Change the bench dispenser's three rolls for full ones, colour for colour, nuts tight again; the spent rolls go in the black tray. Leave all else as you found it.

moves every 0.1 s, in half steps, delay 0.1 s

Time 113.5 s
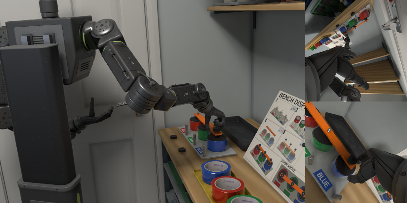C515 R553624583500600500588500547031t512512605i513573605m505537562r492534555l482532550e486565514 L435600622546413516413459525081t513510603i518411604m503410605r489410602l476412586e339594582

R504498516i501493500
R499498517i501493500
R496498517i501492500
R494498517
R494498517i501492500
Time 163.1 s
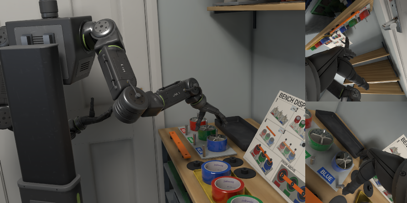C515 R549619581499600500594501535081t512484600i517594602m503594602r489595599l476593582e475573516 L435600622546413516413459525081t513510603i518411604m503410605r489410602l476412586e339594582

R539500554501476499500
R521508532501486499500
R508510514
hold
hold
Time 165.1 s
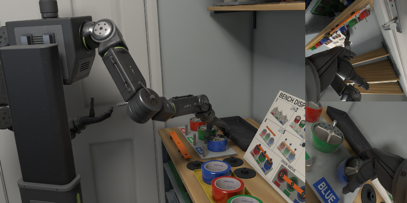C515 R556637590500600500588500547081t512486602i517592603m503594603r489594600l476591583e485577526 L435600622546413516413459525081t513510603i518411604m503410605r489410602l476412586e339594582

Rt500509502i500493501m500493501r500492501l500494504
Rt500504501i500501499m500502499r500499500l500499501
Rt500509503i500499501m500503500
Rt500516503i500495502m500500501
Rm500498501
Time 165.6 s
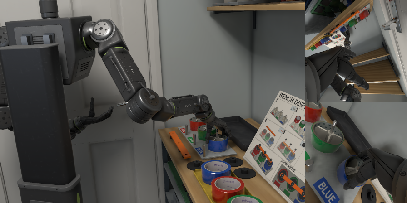C515 R556637590500600500588500547081t513492604i517587604m503588604r489586602l476585587e485577526 L435599622546412516412459525081t513510603i518411604m503410605r489410602l476412586e339594582

Rt500519503i500490503m500495501r500497500l501498501
Rt500519503i500487503m500493501r500495500l501496502
R501500501r500495500
Rt500520503i499486503r500498500
Ri499489502m500496500r500498500
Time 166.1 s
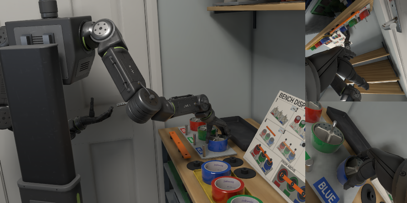C515 R556637590500600501588500547081t513492604i518586605m503586606r489583602l477582589e485577526 L435599622546412516412459525081t513510603i518411604m503410605r489410602l476412586e339594582

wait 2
R500480500
R500458500
R500436500
R499422501m500495500r501497501
R499408501
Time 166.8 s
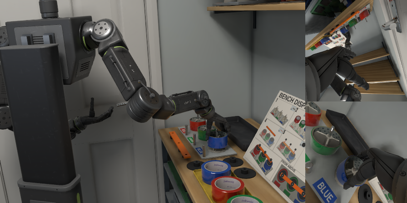C515 R556631590500600500588500547080t513493604i518585605m503586605r489583602l477581589e485575524 L435600622546412516413459525081t513510603i518411604m503410605r489410602l476412586e339594582

R500394503
R512378508
R529374514500498500500e554454494
R562404532500494500500e580454519
R594446549499490501500t498521502r501498500
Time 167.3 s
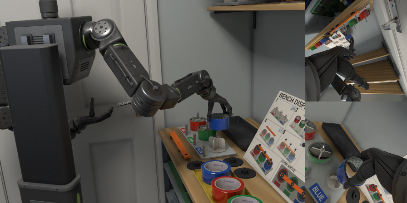C515 R559611591500600501588500547080t513493604i518586605m503586605r489583602l477581589e490570521 L435599622546412516412459525081t513510603i518411604m503410605r489410602l476412586e339594582

R616490570500488500500
R622514586500488500500
R613526602500490497500
R600534612500490497500t500518502m501493500r501496501
R583554608500492497500
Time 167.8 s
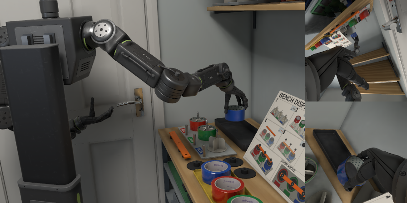C515 R579610605499600500584501554078t512495605i518586605m503587605r489584602l477581589e509563534 L435600622546413516413459525081t513510603i518411604m503410605r489410602l476412586e339594582

R567576596500492497500
R545598570
R525610542
R509606522
R500592508t501519503m500494501r501497500
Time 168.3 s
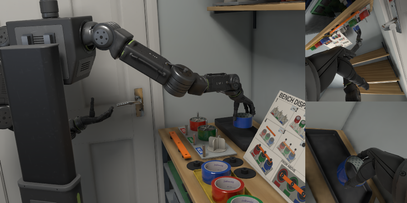C515 R591626620498600500582501557079t512495605i518586605m504586605r489584602l477581589e517564558 L435600623546413516413459525081t513510603i518411604m503410605r489410602l476412586e339594582

R496570504
R494552503
R496530501500500497500
hold
hold
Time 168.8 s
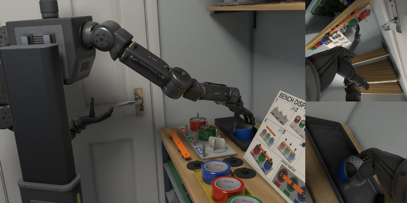C515 R591638621500600500582500557080t513494605i518586605m503587605r489584602l477581589e515569567 L435600622546413516413459525081t513510603i518411604m503410605r489410602l476412586e339594582

R496500498
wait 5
R497498497
hold
hold
R496496498t500510502i499495501m500497500r500498500
R496494498t500499500i500499500m500499500r500499500
Ri500501500m500501500r500501500l500501500
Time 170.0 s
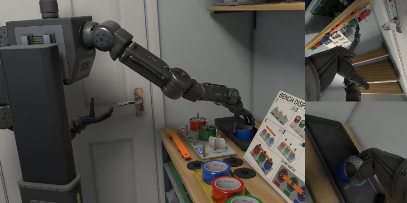C515 R591639621500600500582500557080t513494605i518586605m503587605r489584602l477581589e515569567 L435600622546413516413459525081t513510603i518411604m503410605r489410602l476412586e339594582

Rt500499500i500501500m500502500r500502500l500502499
R499492499t500499500i500502500m500503500r500503500
Rt500498499i500502499m500503499r500503500l500503498
R499492499t500494497i500506497m500506497r500509498l500509495
R496490498t500497499i500502499m500502499r500506499l499508495
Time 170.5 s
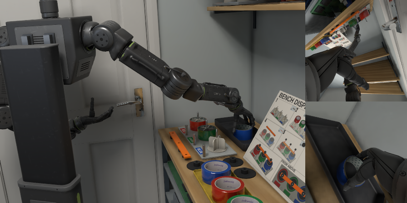C515 R591638621500600500582500557081t513491604i518590604m503590605r489587602l477582589e515569566 L435600622546413516413459525081t513510603i518411604m503410605r489410602l476412586e339594582

R496470498t500492496i500509495m500507496r500509496l499511493
R496444496t498490494i500515491m500510493r501510494l499511491
R491414484t500489493i500515491m500510493r501510494l499510492
R482398468500502500500i500511493r500507495l500505495
R468412445500514500500i500506495l499504496
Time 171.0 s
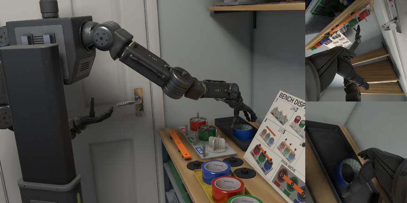C515 R591632621500600500582500557081t512479597i518599599m503601598r490601596l476597579e516567561 L435600623546413516413459525081t513510603i518411604m503410605r489410602l476412586e339594582

R456436423501528499500i500504496m500501500
R446464403500540497500i500503497
R440480384500546497500i500503497
R434492373500550497500i500503497
R433496366499550496500i500503497
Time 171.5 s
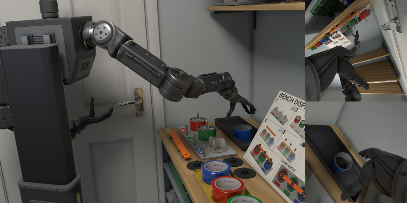C515 R583620607501600500590499543081t513475595i517603597m503604597r489604593l475600575e511565541 L435600622546412516412459525081t513510603i518411604m503410605r489410602l476412586e339594582

R432498361499550496500i500503497
R432498361499550496500i501502497
R431500360499550496500i501502497
R432500361499550496500i501502497
R431502363499550496500i500503497
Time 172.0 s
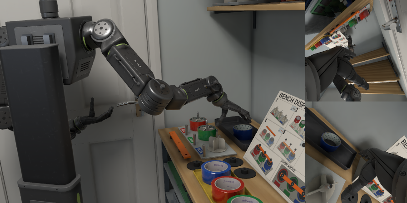C515 R571620582504600500599496512081t513475595i518602598m503604597r489604593l475600575e493571525 L435600622546412516412459525081t513510603i518411604m503410605r489410602l476412586e339594582

R431502363499550499500i500503497e395506448
R431502363499550499500i500503497e394500453
R429502364499548499500i500503497e394496459
R429502364499548496500i500503497e394496467
R431502365499548496500i500503497e396494473
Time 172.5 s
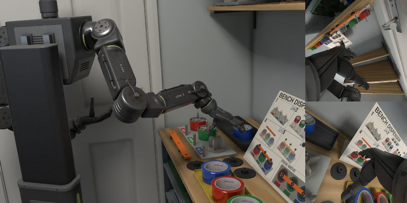C515 R558620556506600498598494481081t513475595i518602598m503604597r489604593l475600575e473572515 L435599622546412516412459525081t513510603i518411604m503410605r489410602l476412586e339594582

R433504371499548496500i500503497e403494480
R437506381499546499500i500503497e414494487
R450516407499536499500i500503497
R463528433499524499500i500503497
R479534462i501503497
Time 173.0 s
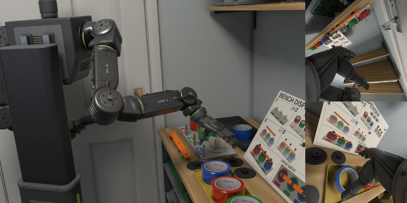C515 R547621533507600497588492453081t513475595i517603598m503604597r489604593l475600575e455571511 L435599622546412516412459525081t513510603i518411604m503410605r489410602l476412586e339594582

R489532483i501503497
Ri500503497
R497512500i500503497
Ri500502497
Ri500502497
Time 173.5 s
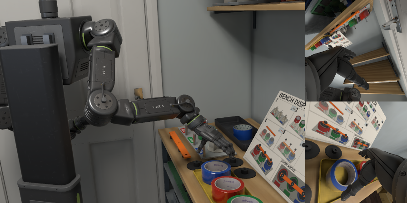C515 R544626528508600496585491448081t513475595i517603597m503604597r489604593l475600575e452572512 L435599622546412516413459525081t513510603i518411604m503410605r489410602l476412586e339594582

Ri500502497
R499498501i500503497
Ri500503497
Ri501503497
R500498503i501503497
Ri501503497
Ri500503497
Ri500503497
Ri500503497
Ri500503497
Ri500503497
Ri500503497
Ri500503497
Ri500503497
Ri500503497
Ri500503497
Ri500503497
Ri500502497
Ri501502497
Ri501502497
Ri501503497
Ri500503497
Ri500503497
Ri500503497
Ri500503497
R500508503i500503497
R501530504i500503497
R503554506i500503497
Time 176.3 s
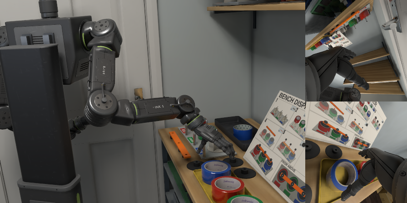C515 R544626528508600496585491448081t513475595i518602598m503604597r489604593l475600575e452573512 L435599622546412516412459525081t513510603i518411604m503410605r489410602l476412586e339594582

R503570506i500503497
R500570506i500503497e508524523
R498558504i500503497
R497540503i500503497
R499522501i501503497
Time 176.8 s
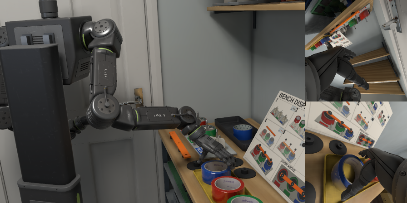C515 R545638529508600496585491448081t513475595i517603597m503604597r489604593l475600575e453577516 L435600622546413516413459525081t513510603i518411604m503410605r489410602l476412586e339594582

R499510501i501503497
Ri501503497
Ri500488506m500495503r500496503l501497503
Ri500484508m500490507r500491507l501492507
Ri500488506m500488508r500489508l501490508
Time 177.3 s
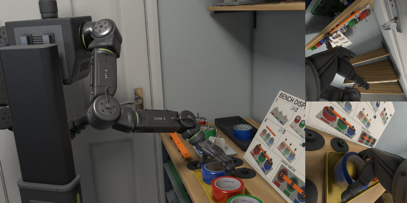C515 R545640529508600496585491448081t513475595i518600599m503601598r489602595l476599577e453578517 L435599622546412516412459525081t513510603i518411604m503410605r489410602l476412586e339594582

Rm500488506r500488506l500490508
Rt500507504i500489505m500500499l500493505
Rm500502497
Rr500501500
Rt500504501i499489504m500500499r500497501
